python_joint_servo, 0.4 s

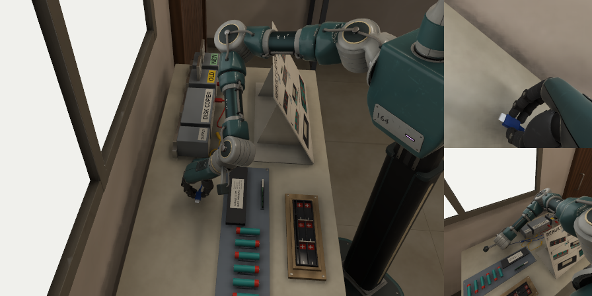R joints 60 62 -96 115 26 -84 111, 449 -292 44, -6 -7 -100, 73 -69 1, 12, tips 15 34 124, 23 60 125, 6 61 125, -9 41 58, -21 40 52. Torso joints 742. Base. Camera 826 385 1012, -39 -58 -71, -83 55 1
arm.servo_j([1.042, 1.089, -1.680, 2.016, 0.452, -1.463, 1.929])
arm.gripper.move(0.012)
arm.move_thumb(0.015, 0.034, 0.124)
arm.move_index(0.023, 0.060, 0.125)
arm.move_middle(0.006, 0.061, 0.125)
arm.move_ring(-0.009, 0.041, 0.058)
arm.move_little(-0.021, 0.040, 0.052)
torso.move(0.742)
base.move(0.000, 0.000, 0.000)

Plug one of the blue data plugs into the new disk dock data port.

arm.servo_j([1.037, 1.109, -1.676, 2.035, 0.449, -1.480, 1.950])
arm.gripper.move(0.000)
arm.move_thumb(0.016, 0.053, 0.117)
arm.move_index(0.022, 0.050, 0.121)
arm.move_middle(0.005, 0.052, 0.121)
arm.move_ring(-0.010, 0.041, 0.057)
arm.move_little(-0.021, 0.042, 0.051)
